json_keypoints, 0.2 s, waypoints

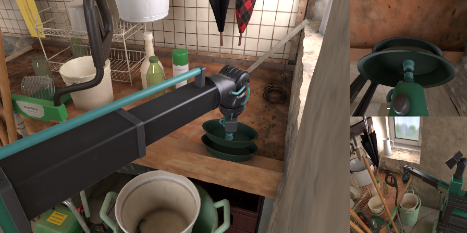R 418 792 815, 0 0 -100, 96 27 0, 0. Camera 529 153 1364, -33 74 -59, 93 36 -6
{"arm": {"points": [417.6, 791.7, 934.7, 408.1, 789.2, 814.7, 427.3, 794.7, 814.7]}}

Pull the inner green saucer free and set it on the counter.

{"arm": {"points": [415.3, 801.6, 943.6, 405.8, 799.1, 823.6, 425.0, 804.6, 823.6]}}
